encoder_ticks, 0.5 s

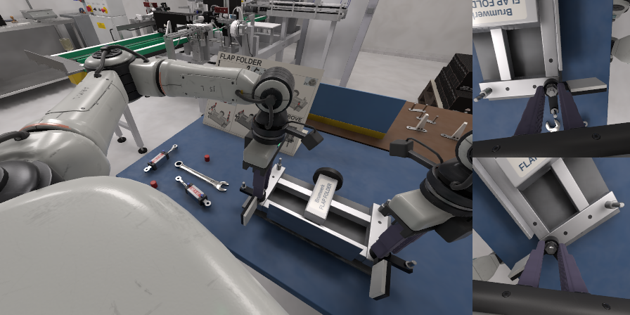R joints 86 14 -83 88 -94 96 12, 462 -20 86, 0 0 -100, 88 -48 0, 24. L joints 94 60 -92 120 -88 91 -12, 390 251 86, 0 1 -100, -95 -31 0, 24. Torso joints 356. Base. Camera 127 61 482, 50 54 -67, 73 -68 0
3032,2211,1104,3047,980,3141,2179,24,3115,2730,1005,3413,1051,3081,1915,24,356,0,0,2048

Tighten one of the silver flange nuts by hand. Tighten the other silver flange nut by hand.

3041,2215,1092,3049,989,3129,1491,24,3108,2731,1013,3413,1049,3083,2603,24,356,0,0,2048
